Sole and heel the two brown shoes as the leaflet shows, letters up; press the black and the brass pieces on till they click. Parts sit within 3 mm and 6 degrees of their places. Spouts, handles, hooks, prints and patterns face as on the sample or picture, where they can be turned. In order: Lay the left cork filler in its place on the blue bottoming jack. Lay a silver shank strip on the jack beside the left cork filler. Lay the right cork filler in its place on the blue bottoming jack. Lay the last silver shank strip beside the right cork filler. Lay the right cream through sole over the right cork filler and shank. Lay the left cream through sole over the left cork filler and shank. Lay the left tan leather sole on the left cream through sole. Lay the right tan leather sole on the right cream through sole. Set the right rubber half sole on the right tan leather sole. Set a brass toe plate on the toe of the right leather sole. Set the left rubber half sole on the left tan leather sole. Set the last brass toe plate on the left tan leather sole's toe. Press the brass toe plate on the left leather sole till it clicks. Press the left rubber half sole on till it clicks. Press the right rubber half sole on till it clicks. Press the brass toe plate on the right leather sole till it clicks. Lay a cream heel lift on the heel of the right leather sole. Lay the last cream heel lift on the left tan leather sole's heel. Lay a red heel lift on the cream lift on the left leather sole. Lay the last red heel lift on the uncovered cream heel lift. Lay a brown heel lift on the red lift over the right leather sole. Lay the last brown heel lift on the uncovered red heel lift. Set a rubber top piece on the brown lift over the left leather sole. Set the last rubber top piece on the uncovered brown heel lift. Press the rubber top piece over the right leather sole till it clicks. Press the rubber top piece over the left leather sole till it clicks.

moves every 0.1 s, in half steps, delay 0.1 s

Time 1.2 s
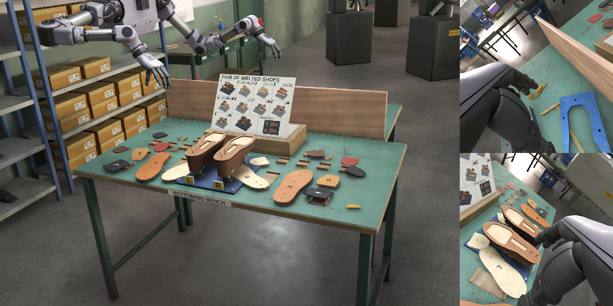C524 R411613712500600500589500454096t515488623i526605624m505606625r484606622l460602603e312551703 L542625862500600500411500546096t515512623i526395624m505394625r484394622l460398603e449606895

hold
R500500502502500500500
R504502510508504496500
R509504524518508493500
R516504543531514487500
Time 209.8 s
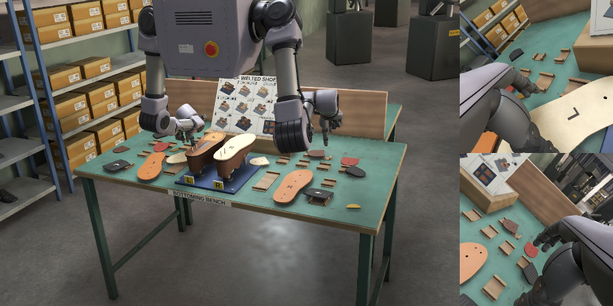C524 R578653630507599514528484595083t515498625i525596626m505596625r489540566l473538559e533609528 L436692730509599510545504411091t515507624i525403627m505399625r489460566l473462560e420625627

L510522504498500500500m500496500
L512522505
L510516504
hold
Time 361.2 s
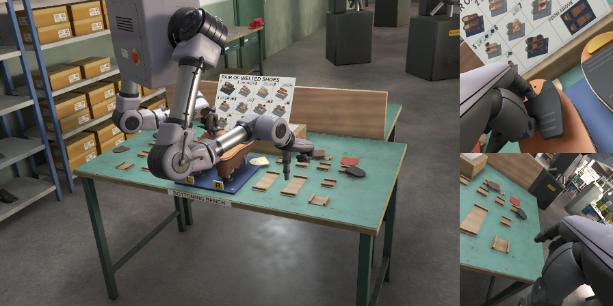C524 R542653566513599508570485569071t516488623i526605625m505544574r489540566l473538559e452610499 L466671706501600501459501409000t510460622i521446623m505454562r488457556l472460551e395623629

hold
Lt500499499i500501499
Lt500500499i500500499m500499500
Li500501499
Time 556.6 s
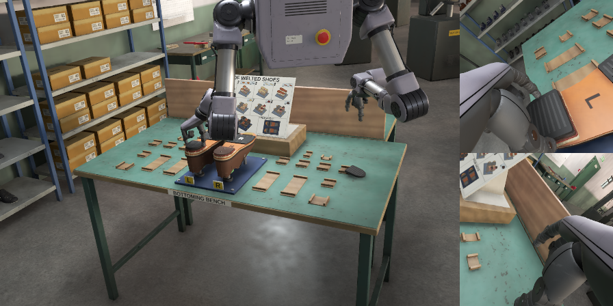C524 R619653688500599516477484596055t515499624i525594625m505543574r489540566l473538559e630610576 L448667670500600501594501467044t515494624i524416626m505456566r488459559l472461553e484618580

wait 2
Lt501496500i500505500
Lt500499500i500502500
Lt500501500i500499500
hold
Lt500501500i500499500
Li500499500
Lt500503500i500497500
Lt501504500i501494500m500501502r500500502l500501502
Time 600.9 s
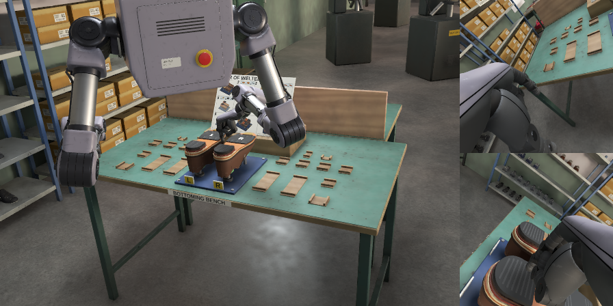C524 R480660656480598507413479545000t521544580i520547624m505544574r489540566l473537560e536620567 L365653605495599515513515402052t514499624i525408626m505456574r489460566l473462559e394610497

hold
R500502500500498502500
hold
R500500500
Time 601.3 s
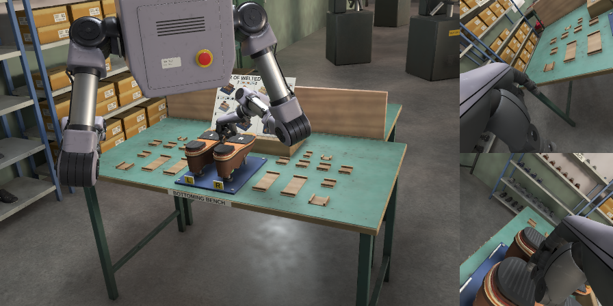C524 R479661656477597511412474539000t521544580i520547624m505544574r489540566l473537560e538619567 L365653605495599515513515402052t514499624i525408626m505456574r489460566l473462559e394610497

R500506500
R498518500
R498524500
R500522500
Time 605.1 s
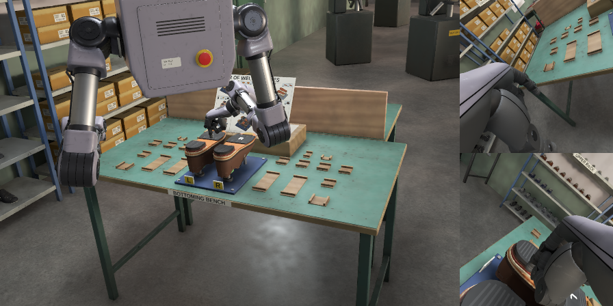C524 R465657664475597507407474525000t521544580i520546624m505544574r489540566l473537560e524624578 L365653604495599515513515402052t514499624i525408626m505456574r489460566l473462559e395610497

R414512536500472500500
R433516527500478500500
R465512514
hold
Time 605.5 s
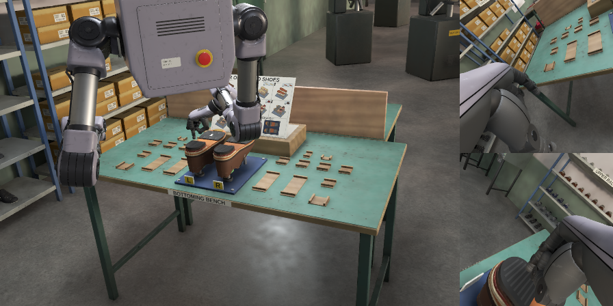C524 R448660671474596502404474507000t521544580i520546624m505544574r489540566l473537560e502625593 L365653605495599515513515402052t514499624i525408626m505456574r489460566l473462559e395610497

R502502498500500498500
hold
hold
R500512500
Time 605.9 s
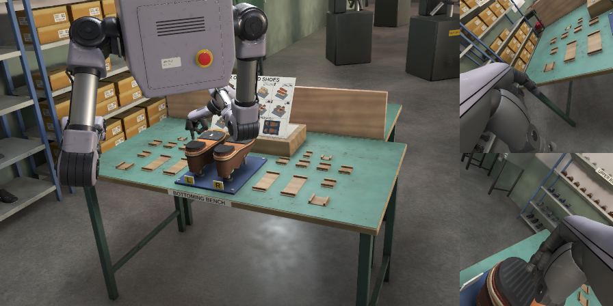C524 R448661671475597502403475507000t521544580i520546624m505544574r489540566l473537560e500625594 L365653605495599515513515402052t514499624i525408626m505456574r489460566l473462559e394610497

R500524500
R500526500
R500520500
R500516500
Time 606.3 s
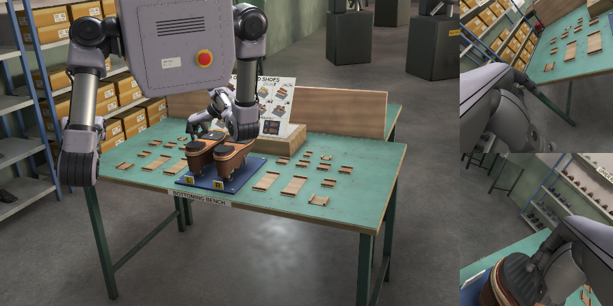C524 R448665671475597502404475507000t521544580i520546624m505544574r489540566l473537560e501625594 L365653605495599515513515402052t514499624i525408626m505456574r489460566l473462559e394610497

R500514500
R500512500
R502514500
R502518500
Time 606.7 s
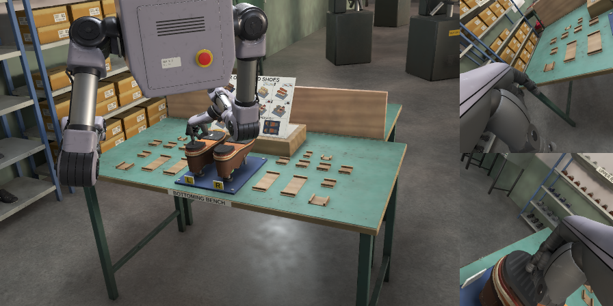C524 R448666671474597502404474507000t521544580i520546624m505544574r489540566l473537560e501625594 L365653605495599515513515402052t514499624i525408626m505456574r489460566l473462559e394609497

R502524500i500502501
R502528500
R504534500
R504538500i500504502
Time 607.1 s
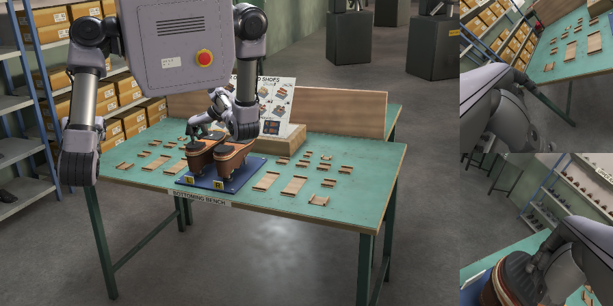C524 R447666671473596501404473507000t521544580i520544623m505544574r489540566l473537560e501624594 L365653605495599515513515402052t514499624i525408626m505456574r489460566l473462559e394609497

R506542500i500505502
R506544498i501506502
Ri500505502
hold
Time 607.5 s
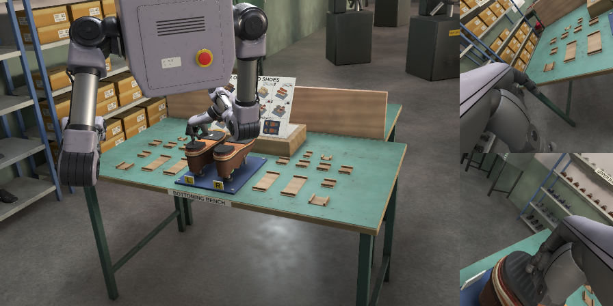C524 R448667671473596501404473507000t521543580i520544623m505544574r489540566l473537560e501624594 L365653605495599515513515402052t514499624i525408626m505456574r489460566l473462559e394609497

Ri501508503
R504542500i500506502
R506532500
R506520500i501508503
R504504500
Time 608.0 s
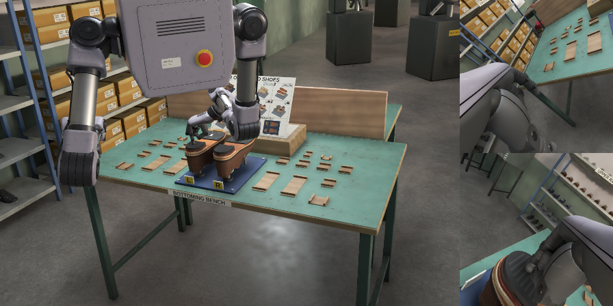C524 R448666671473596501404473507000t521544580i520546624m505544574r489540566l473537560e501625594 L365653605495599515513515402052t514499624i525408626m505456574r489460566l473462559e394610497

R502484502
R498466508
R499454512i500497499
R502460510i500495499
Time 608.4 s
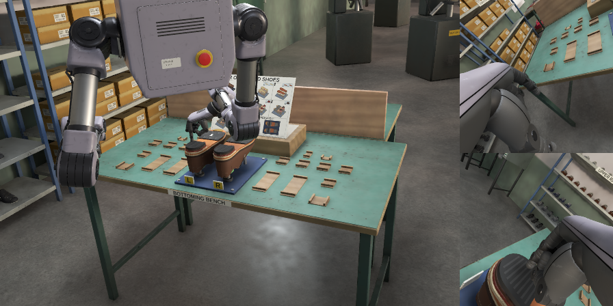C524 R448662672475597502404474507000t521544580i521552626m505544574r489540566l473537560e501625594 L365653605495599515513515402052t514499624i525408626m505456574r489460566l473462559e394610497

R502470508
R500482504
hold
R500502500
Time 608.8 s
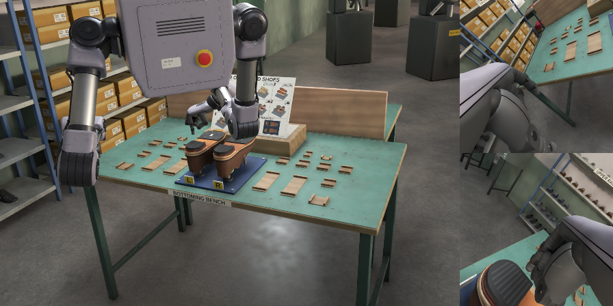C524 R448656674475597502404475507000t521544580i520546624m505544574r489540566l473537560e500624596 L365653605495599515513515402052t514499624i525408626m505456574r489460566l473462559e394610497

hold
R502500500
R514498493500508500500
R531500485500518498500
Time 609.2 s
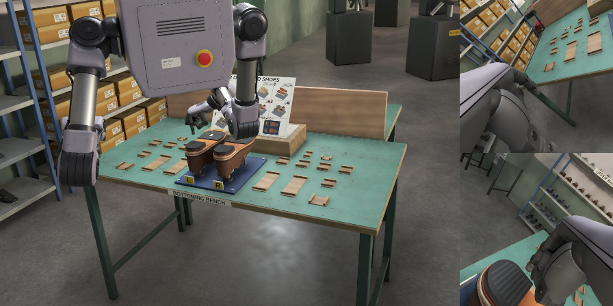C524 R449656674475597502404474507000t521544580i520546624m505544574r489540566l473537560e500624596 L365653605495599515513515402052t514499624i525408626m505456574r489460566l473462559e394610497

R551500476500526498500
R563498471500534496500
R580496461500542494500
R588496456500548496500
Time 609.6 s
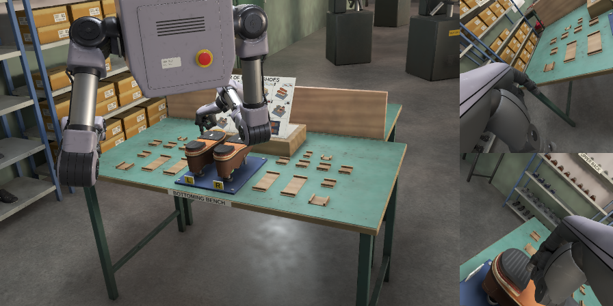C524 R461655668478597507407477528000t521544580i520546624m505544574r489540566l473537560e509626585 L365653605495599515513515402052t514499624i525408626m505456574r489460566l473462559e394610497

R596496454498552496500
R596496456498552494500
R596494456498552494500
R592494458498550494500
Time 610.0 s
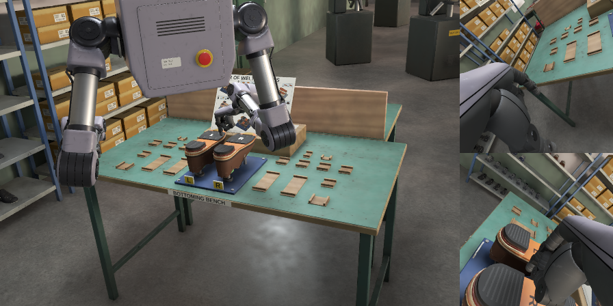C524 R481654659486598513424481562000t521544580i520546624m505544574r489540566l473537560e526622564 L365653605495599515513515402052t514499624i525408626m505456574r489460566l473462559e394609497

R582496464498546494500
R569498469498538496500
R553498476498530496500
R539498484498522496500
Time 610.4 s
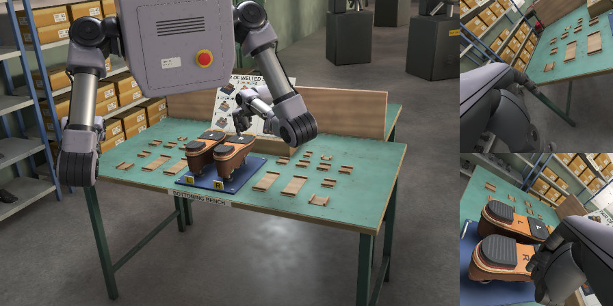C524 R498653651493599515446484582000t521544580i520546624m505544574r489540566l473537560e540613549 L365653604495599515513515402052t514499624i525408626m505456574r489460566l473462559e394609497

R520500491500512498500
hold
hold
hold
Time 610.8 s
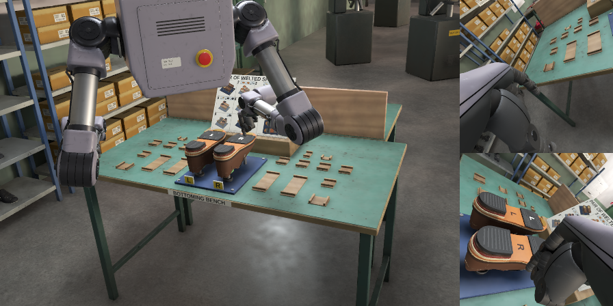C524 R502652650495599515452484586000t521544580i520546624m505544574r489540566l473537560e543609545 L365653605495599515513515402052t514499624i525408626m505456574r489460566l473462559e394610497

hold
hold
hold
hold
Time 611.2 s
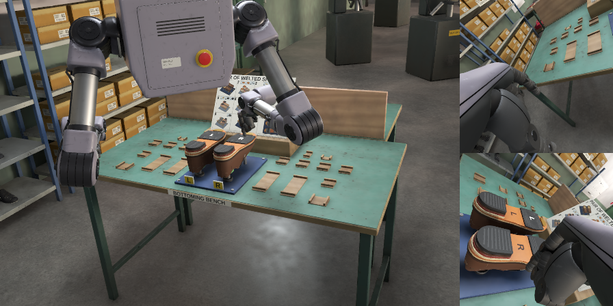C524 R502653650495599515452484586000t521544580i520546624m505544574r489540566l473537560e543610545 L365653605495599515513515402052t514499624i525408626m505456574r489460566l473462559e394610497

hold
hold
hold
hold
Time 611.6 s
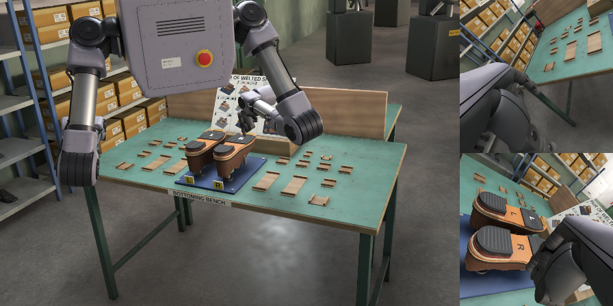C524 R502653650495599515452484586000t521544580i520546624m505544574r489540566l473537560e543610545 L365653605495599515513515402052t514499624i525408626m505456574r489460566l473462559e394610497

done
